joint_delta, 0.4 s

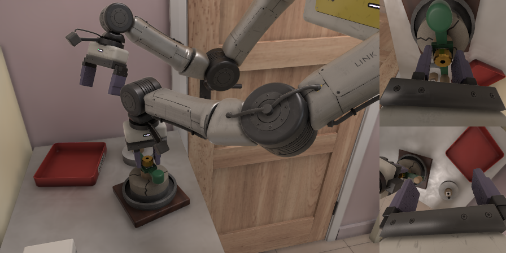R joints 24 12 5 100 29 -102 147, 565 -286 284, 37 29 -88, 61 -79 0, 94. L joints 47 -11 -72 56 -139 85 150, 484 -140 135, 0 -1 -100, 100 -2 0, 36. Torso joints 670. Base. Camera 592 510 611, -28 -82 -51, -95 32 0

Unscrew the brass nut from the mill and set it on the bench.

L512504479503523494393500 B500500500
